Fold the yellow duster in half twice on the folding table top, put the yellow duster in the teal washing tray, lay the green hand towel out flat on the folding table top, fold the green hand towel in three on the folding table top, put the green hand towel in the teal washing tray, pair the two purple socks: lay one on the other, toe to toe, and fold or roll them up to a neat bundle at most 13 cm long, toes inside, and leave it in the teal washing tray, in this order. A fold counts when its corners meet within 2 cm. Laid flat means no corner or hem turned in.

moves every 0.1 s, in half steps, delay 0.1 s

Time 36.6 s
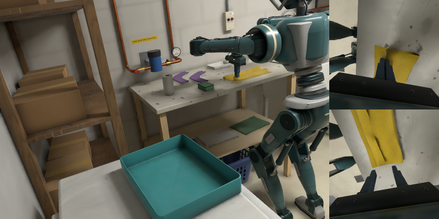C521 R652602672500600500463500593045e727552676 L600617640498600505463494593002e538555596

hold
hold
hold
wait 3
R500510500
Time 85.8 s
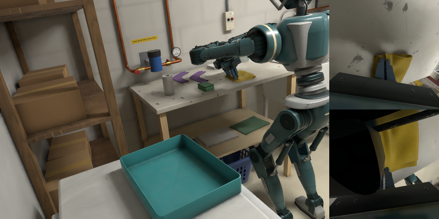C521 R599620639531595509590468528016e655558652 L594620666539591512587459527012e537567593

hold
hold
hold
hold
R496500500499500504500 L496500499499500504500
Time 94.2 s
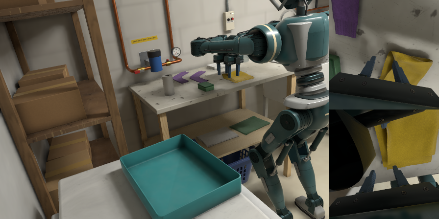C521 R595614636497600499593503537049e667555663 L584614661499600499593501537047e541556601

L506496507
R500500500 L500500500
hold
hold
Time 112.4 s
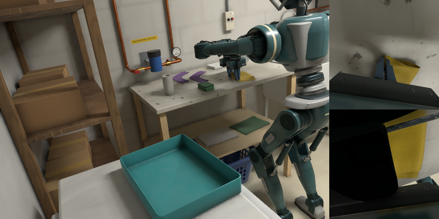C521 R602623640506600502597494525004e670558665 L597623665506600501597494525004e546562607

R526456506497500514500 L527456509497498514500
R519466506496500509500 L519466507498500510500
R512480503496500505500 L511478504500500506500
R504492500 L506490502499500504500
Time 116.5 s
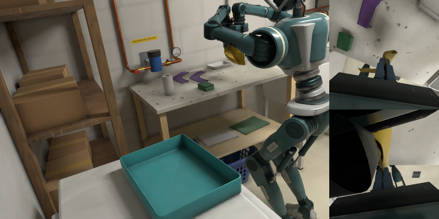C521 R599573633500600500578500562004e664536669 L583573654500600501578500562004e555536586

B485526576
B484527578
B484527578
B485527577
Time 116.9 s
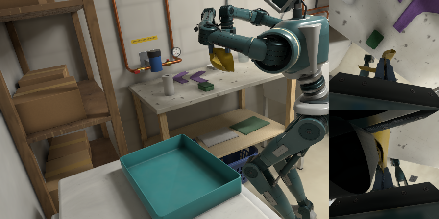C521 R580573609500600500564500577004e640536659 L559573625500600501563499577004e547536558

B486526574
B486524570
B487523566
B489521560
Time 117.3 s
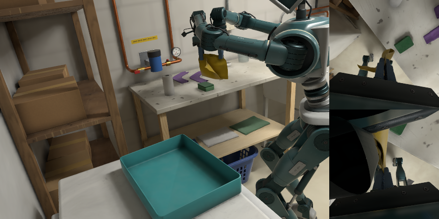C521 R565573578500600500545500589004e611536640 L541573590500600501544499590004e544536520

B490518552
B492516544
B493513536
B495509527
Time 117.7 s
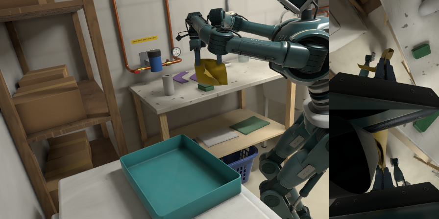C521 R559573556500600500530500595004e594536623 L534573563500600501530499595004e548536494

B497506517
B499503507
hold
hold
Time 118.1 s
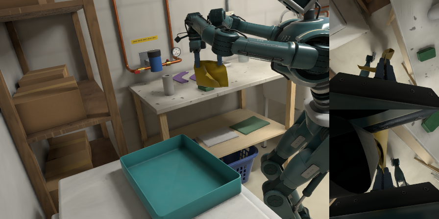C521 R558573549500600500526500597004e589536616 L532573556500600501526499597004e550536485

hold
R500500500500498500500
hold
hold
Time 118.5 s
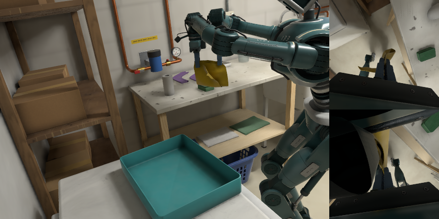C521 R558573550499600500525500597004e589536616 L532573556500600501526500597004e550536485

hold
hold
hold
hold
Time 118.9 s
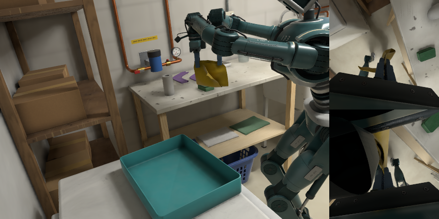C521 R558573550499600500525500597004e589536616 L532573556499600501526500597004e550536485

hold
hold
hold
B501501502
B505504509
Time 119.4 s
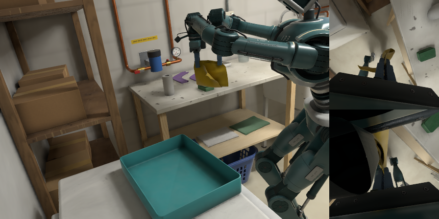C521 R558573549499600500525500597004e589536616 L532573556499600501526500597004e550536484

B511509520
B517514532
B523520543
B528525553
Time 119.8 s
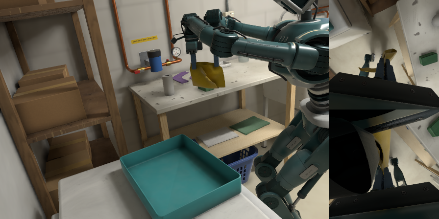C521 R549573540499600499518501598004e571536606 L523573544499600500518500598004e545536471

B532528561
B535531567
B537534572
B538535575
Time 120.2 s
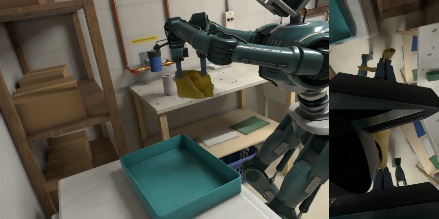C521 R529573510500600499499501600004e537536578 L503573509499600500499500600004e539536441

B539535575
B538535574
B536533570
B533530565
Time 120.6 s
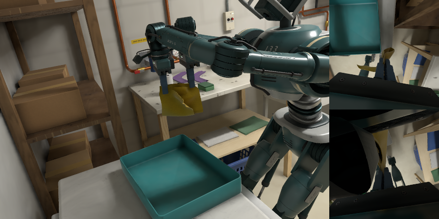C521 R514573470500600500476500597004e506536539 L489573464499600500476499597004e540536406

B530527559
B526523551
B522518540
B516513529
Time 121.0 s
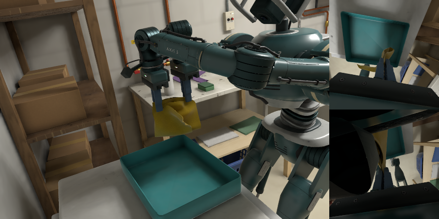C521 R509573439500600500459500591004e491536509 L485573428499600501460499591004e545537382

B509508518
hold
hold
hold
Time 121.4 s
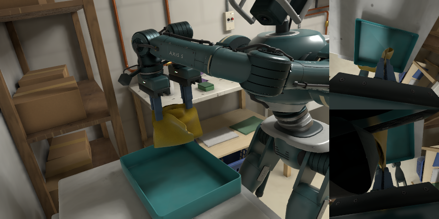C521 R509573431500600500455500589004e488536502 L486573419499600500455499589004e546537378

hold
hold
hold
hold
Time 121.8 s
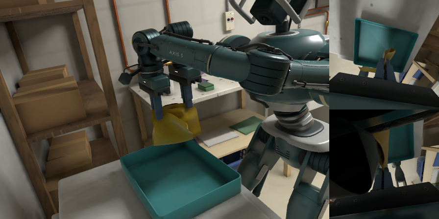C521 R509573432500600499455500589004e488536503 L486573420499600500456500590004e546536378

hold
hold
hold
hold
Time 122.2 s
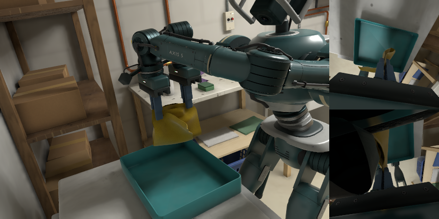C521 R509573432500600499455500589004e488536502 L486573420499600500456500590004e546536378

hold
hold
hold
hold
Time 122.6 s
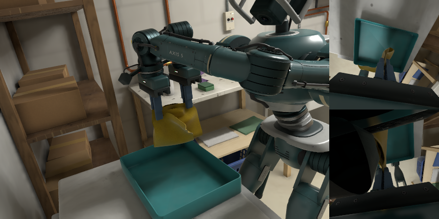C521 R509573432500600499455500589004e488536502 L486573420499600500456500590004e546536378

hold
hold
hold
hold
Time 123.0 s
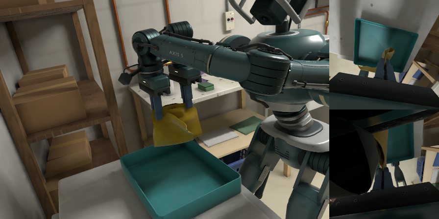C521 R509573432500600499455500589004e488536502 L486573420499600500456500590004e546536378

hold
hold
hold
hold
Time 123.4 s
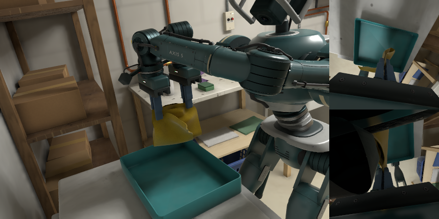C521 R509573432500600499455500589004e488536502 L486573420499600500456500590004e546536378

hold
hold
hold
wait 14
R501506489 L501506489
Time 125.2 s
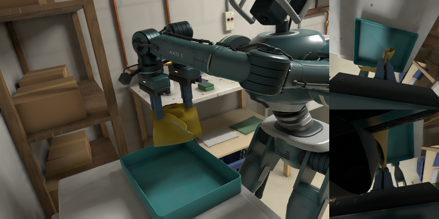C521 R509573432500600499455500589004e488536502 L486573420499600500456500590004e546536378

R501512476 L501512476
R500522455 L499522457
R499532436 L498532438
R499540423500500500500 L499540423
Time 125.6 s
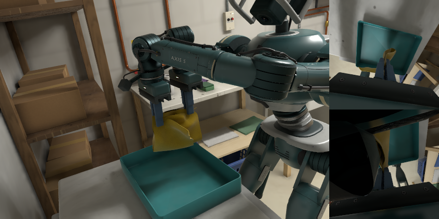C521 R509578422500600500455500589004e490538494 L485578411499600500455499590004e549540372

R499544414 L500544412
R499546410 L501546411
R500548412 L500546417498500499500e522516466
R499550428496500498500 L498550429496498498500
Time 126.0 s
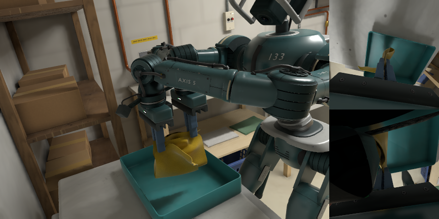C521 R509588403500600500455500589004e495543477 L485588391500600500456500590004e554545363

R497554449495500497500 L497550449495498497500
R494556477492500498500e498528495 L494554477491500495500
R488554501488500496500e482526522 L490552502488500496500
R484548523488500494500 L484548523488500496500
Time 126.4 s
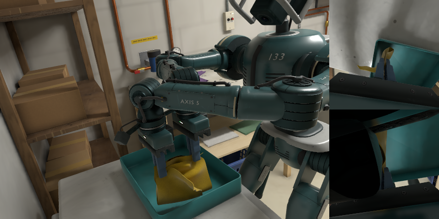C521 R508600397503600495455506589004e496549475 L484600385503600494455506589004e553550363

R479540537489500495500 L479542537489500495500
R477536545491500495500 L477536545491500495500
R476536548491500495500 L477534549491500495500
R476536548491500495500 L476536548491500495500
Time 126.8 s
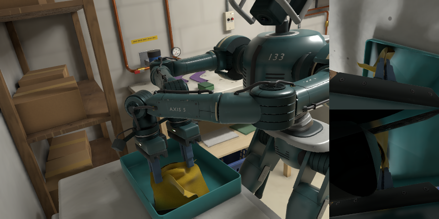C521 R503607405506599488456514589004e490554484 L480607393506599488456513589004e548553370

R476538546493500496500 L476538546492500498500
R478542543493500496500 L478542543492500498500
R480544539493500496500 L479544541493498496500
R482546536495500497500 L482544536493498496500
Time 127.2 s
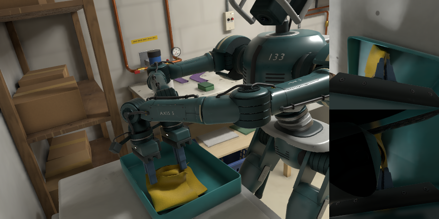C521 R499616415509598482456520588004e486561498 L475616403509598482456520588004e541557384

R484544532496500498500e496516538 L485542530494500499500
R487538525496500498500 L488538523
R491530518 L491530518498500499500
R495520511 L493520510
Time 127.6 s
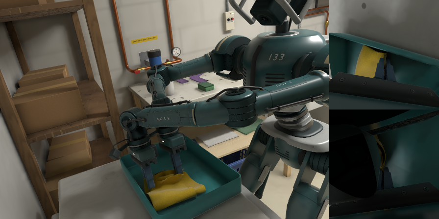C521 R495625421511597479457524587004e485565508 L472625409510597479456524587004e537563397

R496512507 L496514507
R499506502
hold
hold
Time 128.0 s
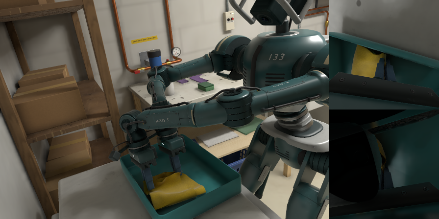C521 R495628422511597479457524587004e485567509 L471627411511597478456524587005e537565401

hold
R499500502500500500510 L499504502500502500510
R497500505498500499514 L498504504500502500514
R495500511 L495502509
R494500512500500500516 L494500512500500500511
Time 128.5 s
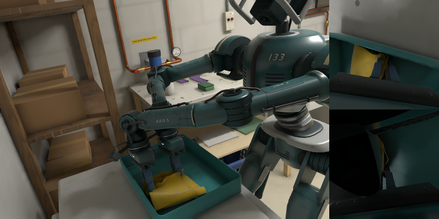C521 R494628423511597478457525587018e485567511 L471628411510597478457524587019e537565403

R492500516502500501500 L492500516502500501500
R490498520504500502508 L491498518505500503507
R487492525509500505500 L488494523509500505500
R486484527514500507503 L486486529514500507503
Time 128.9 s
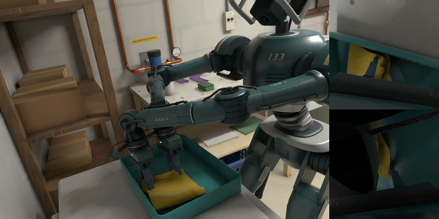C521 R492627427510598480457522587035e485566513 L469628415509598481457521588034e536565408

R488470523518502509500 L487470525518500509500
R493456514520500510505 L491456513518500509505e505472451
R502446501516500508500 L500444500516500508500e503466441
R507442490512500506500 L505440489515500505500
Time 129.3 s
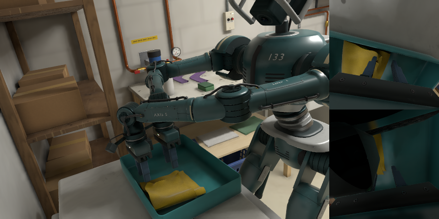C521 R490621431504600492456509589042e485561511 L467622420504600492456509589042e536562402

R506452488510500503500 L506452488512500504500
R505468489506500501500 L505470491505500503500
L502486496502500501500
R500496500
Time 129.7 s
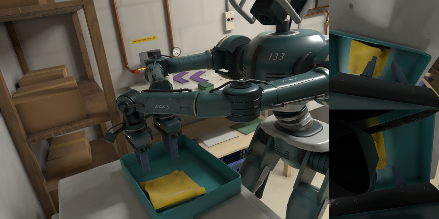C521 R491611429501600499456501590042e485555505 L468611417500600500456500590042e538557392

hold
hold
R501504494502500501497 L505504491500500500497
R503508490502500501488 L507508481
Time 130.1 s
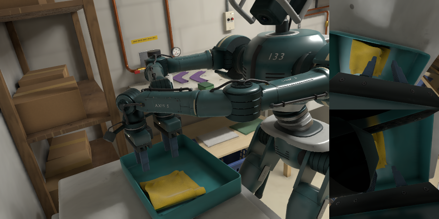C521 R491610429500600499456501590042e485554505 L468611417500600500456500590042e538557391

R505514482 L513514466
R506520476500500500488 L518518455500500500480
R507524472 L520522447
R508524471500500500487 L522524444500500500478e524504447
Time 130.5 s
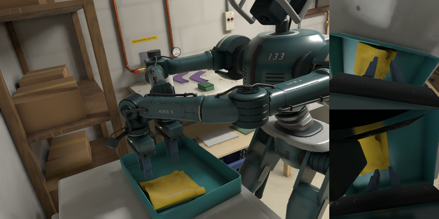C521 R493614425500600500456500590019e486557499 L471614409500600500456500590026e542559381

R507524472 L524524445e525508450
R507524472499500502490 L523522446500500500488e525512455
R507528477 L519528454e520514465
R505534482500500500500 L515534463e514514476
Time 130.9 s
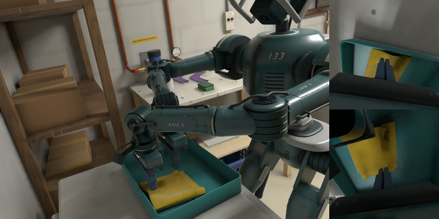C521 R494619419500600500456500590000e487558494 L475619398500600500456500590000e546561372

R503536490 L508536479
R500536496 L502534492
R500532500 L502532496
R500528500 L500530500
